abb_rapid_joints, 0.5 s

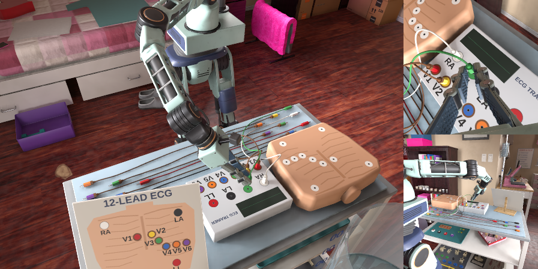R joints 56 88 70 57 141 -61 104, 676 -172 119, 29 54 -79, 86 -50 -2, 13. Torso joints 416. Base. Camera 1157 -542 860, -65 31 -69, 43 90 0
MoveAbsJ [56.4,88.3,69.9,57.3,141.0,-60.8,104.2], vmax, fine, tool0;
g_MoveTo 13.2;
Set_torso [415.7];
Set_base [0.0,0.0,0.0];

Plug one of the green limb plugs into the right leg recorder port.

MoveAbsJ [55.8,89.4,69.4,56.3,140.8,-60.7,103.7], vmax, fine, tool0;
g_MoveTo 0.2;
Set_base [-0.1,0.0,0.0];
